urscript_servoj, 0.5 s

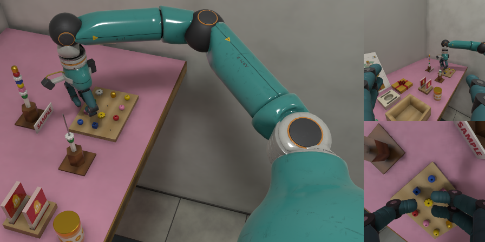R joints 128 73 -86 73 -76 94 -114, 616 -321 874, -1 0 -100, 79 -62 -1, 18, tips 0 -18 130, 12 17 131, -12 17 130. L joints 53 66 56 127 -68 78 -88, 399 274 1151, 61 -79 -7, -80 -60 -6, 126, tips 0 75 145, 12 -74 147, -12 -74 147. Torso joints 301. Base. Camera 162 346 1654, 20 -65 -73, -96 -29 0
servoj([2.2328, 1.2759, -1.4959, 1.2726, -1.3228, 1.6437, -1.9864]) # right
rq_move(219) # right
set_thumb([0.000, -0.018, 0.130]) # right
set_index([0.012, 0.017, 0.131]) # right
set_middle([-0.012, 0.017, 0.130]) # right
servoj([0.9294, 1.1500, 0.9766, 2.2169, -1.1888, 1.3656, -1.5280]) # left
rq_move(0) # left
set_thumb([0.000, 0.075, 0.145]) # left
set_index([0.012, -0.074, 0.147]) # left
set_middle([-0.012, -0.074, 0.147]) # left
set_torso([0.301])
set_base([0.000, 0.000, 0.0000])

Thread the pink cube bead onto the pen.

servoj([2.1531, 1.2477, -1.5042, 1.1295, -1.3413, 1.5836, -2.1739]) # right
servoj([0.9283, 1.1482, 0.9768, 2.2173, -1.1889, 1.3661, -1.5292]) # left
set_base([0.000, 0.000, -0.0001])
